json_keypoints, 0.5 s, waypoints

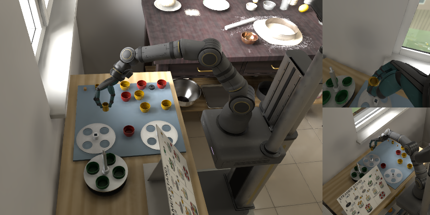R 624 -25 243, 1 58 -82, 100 -1 1, 20, tips 13 23 104, 17 55 105, 4 56 105. Base. Camera 588 807 1095, -16 -68 -72, -99 15 8
{"arm": {"points": [622.7, -94.5, 341.5, 603.7, -25.3, 243.3, 643.5, -25.5, 243.5], "thumb": [12.8, 23.2, 104.0], "index": [17.3, 55.4, 105.4], "middle": [3.6, 55.9, 104.7]}, "base": [0.0, 0.0, 0.000]}

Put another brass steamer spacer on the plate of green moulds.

{"arm": {"points": [660.1, 116.9, 341.0, 621.3, 174.2, 242.2, 644.7, 184.1, 242.0], "thumb": [13.6, 34.4, 101.0], "index": [16.9, 46.7, 103.1], "middle": [3.8, 52.3, 103.3]}, "base": [0.0, -0.2, 0.000]}
